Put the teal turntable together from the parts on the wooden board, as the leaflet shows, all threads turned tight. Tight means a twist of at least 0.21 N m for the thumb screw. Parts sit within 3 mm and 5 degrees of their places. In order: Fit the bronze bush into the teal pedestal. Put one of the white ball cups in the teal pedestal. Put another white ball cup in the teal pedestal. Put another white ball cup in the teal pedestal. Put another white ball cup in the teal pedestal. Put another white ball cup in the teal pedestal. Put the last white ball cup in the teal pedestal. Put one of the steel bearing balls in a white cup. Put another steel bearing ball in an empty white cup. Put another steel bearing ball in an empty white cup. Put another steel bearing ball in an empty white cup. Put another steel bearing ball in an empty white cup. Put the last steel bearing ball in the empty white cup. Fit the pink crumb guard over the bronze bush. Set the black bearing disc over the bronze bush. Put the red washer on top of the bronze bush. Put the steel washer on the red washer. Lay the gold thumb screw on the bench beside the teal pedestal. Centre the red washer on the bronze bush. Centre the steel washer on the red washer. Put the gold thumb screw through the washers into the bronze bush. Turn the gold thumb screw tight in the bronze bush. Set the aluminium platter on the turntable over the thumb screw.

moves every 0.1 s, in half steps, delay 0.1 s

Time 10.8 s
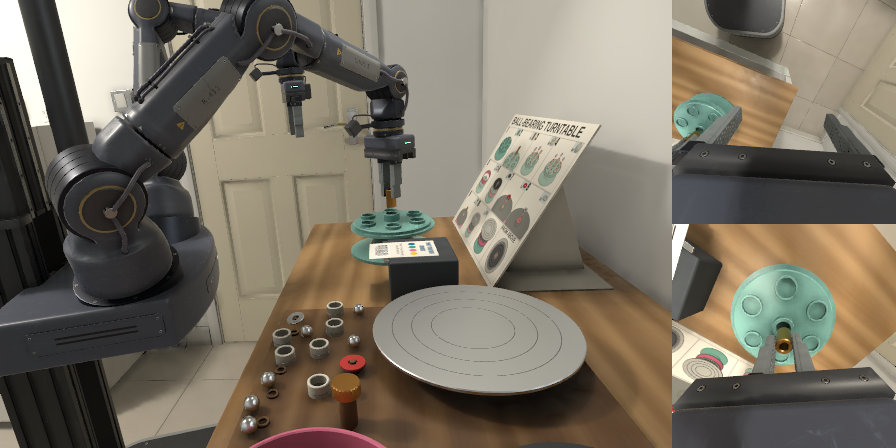C515 R526548475500600500443500582021e473465422 L474515527500600500481500598110e398439523

hold
R496510500
R496520500500502498500
R496524498500516498500
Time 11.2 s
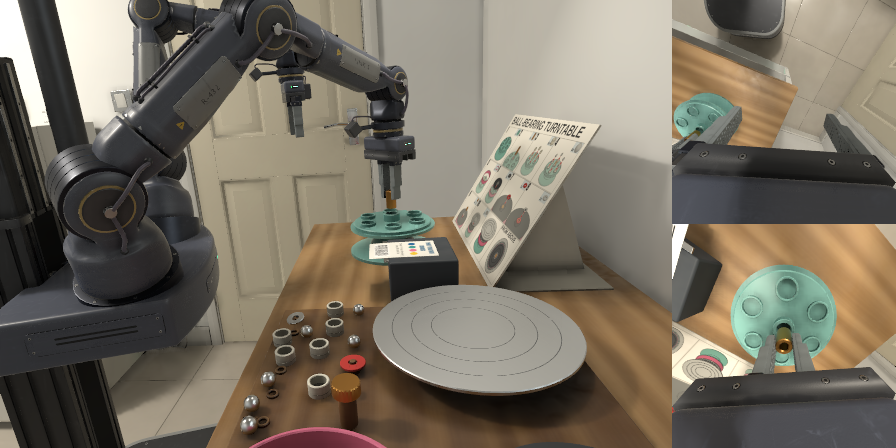C515 R526549475500600500443500582021e473465422 L474515527500600500481500598110e398439523

R498522498500530500500
R498520498500538500500
R498520498500544500500
R498518498500570500500
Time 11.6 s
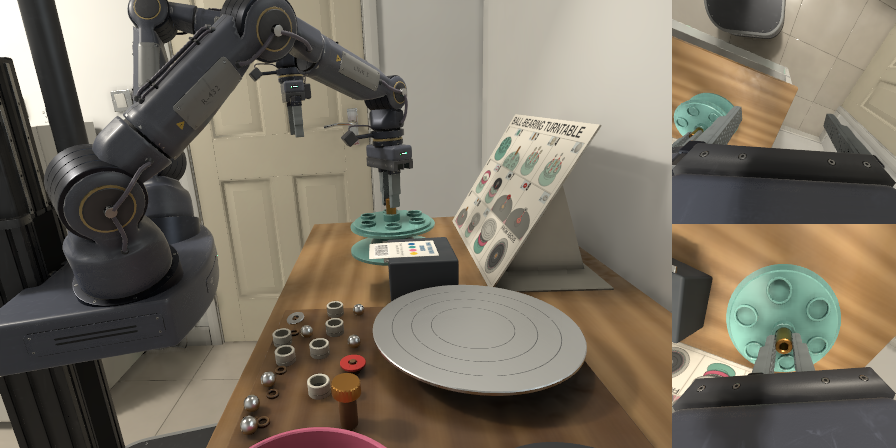C515 R526554475500600500461500592021e473466424 L474515527500600500481500598110e398439523

R498506498500598500500
R496502498500616500500
R498504498500610500500
R498504498500572500500
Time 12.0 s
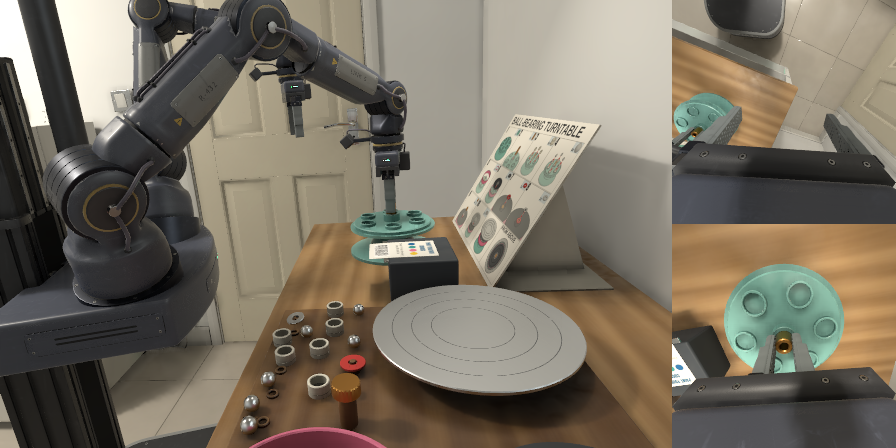C515 R526556474500600500536500593021e470466429 L474515527500600500481500598110e398439523

R498502498500530500500
hold
hold
R498504498500502500515
hold
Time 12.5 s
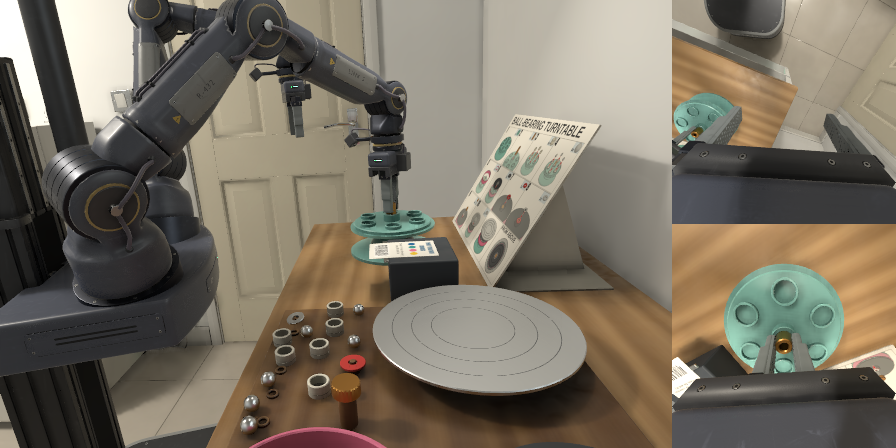C515 R526556475500600500548500588021e469465430 L474515527500600500481500598110e398439523

hold
hold
hold
hold
